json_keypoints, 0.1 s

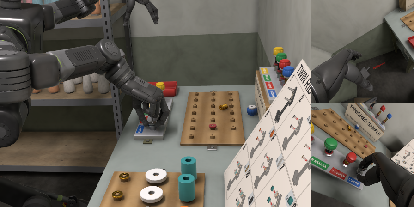R 437 -317 38, 3 -1 -100, 97 -25 3, 19, tips 16 29 124, 23 64 125, 6 62 125, -10 43 56, -22 42 51. L 468 252 196, 0 0 -100, -100 0 0, 96, tips 15 12 123, 21 -106 124, 4 -106 125, -13 -107 122, -28 -104 102. Base. Camera 363 -1309 508, 8 92 -39, 99 -12 -7
{"right": {"points": [433.8, -316.1, 157.8, 418.7, -312.5, 37.2, 456.1, -322.3, 38.5], "thumb": [15.5, 29.4, 123.8], "index": [23.5, 64.1, 125.4], "middle": [6.0, 61.9, 124.5], "ring": [-10.5, 42.9, 56.1], "little": [-21.9, 42.0, 50.8]}, "left": {"points": [468.4, 251.9, 316.0, 410.1, 251.8, 196.2, 526.1, 251.9, 195.8], "thumb": [15.1, 12.0, 123.1], "index": [21.1, -105.7, 124.2], "middle": [4.0, -106.2, 125.3], "ring": [-12.5, -106.9, 121.5], "little": [-28.1, -104.4, 102.2]}, "base": [0.0, 0.0, 0.000]}

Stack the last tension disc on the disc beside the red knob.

{"right": {"points": [433.6, -316.0, 157.8, 426.0, -314.4, 37.5, 448.8, -320.3, 38.3], "thumb": [15.5, 33.4, 122.8], "index": [23.5, 61.1, 124.4], "middle": [6.0, 60.9, 124.5], "ring": [-10.7, 43.2, 56.0], "little": [-21.5, 42.0, 50.8]}, "left": {"points": [468.5, 252.0, 315.9, 410.1, 251.8, 196.1, 526.1, 251.9, 195.7]}, "base": [-0.1, -0.1, 0.000]}
